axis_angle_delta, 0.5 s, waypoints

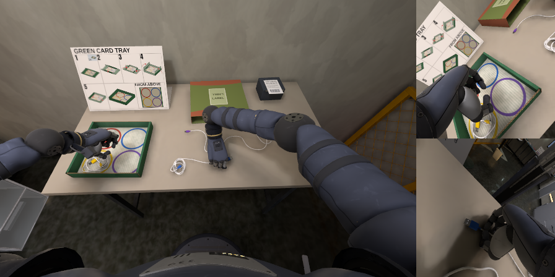R 471 -53 794, 0 0 -100, -97 -24 0, 0, tips 18 38 105, 19 52 106, 6 44 69, -10 40 61, -21 40 55. L 462 364 908, 0 0 -100, -95 31 0, 5, tips 17 -32 106, 18 -61 107, 7 -43 75, -10 -40 66, -21 -39 60. Base. Head 0 54. Camera 122 0 1461, 58 0 -81, 0 -100 0

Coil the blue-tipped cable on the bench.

right position: -1.2 0.3 0.2; rotation: -0.01 0.00 -1.00 25.7; gripper: 0.0; thumb: 0.0 0.3 -0.1; index: 0.0 -0.2 0.0; middle: 0.0 0.1 -0.4; ring: 0.0 0.1 -0.3; little: 0.0 0.1 -0.2
left position: 0.0 0.0 0.0; thumb: 0.0 0.0 0.0; index: 0.0 0.0 0.0; middle: -0.1 0.0 0.0; ring: 0.0 0.0 0.0; little: 0.0 0.0 0.0
base: 0.0 0.0 0.0
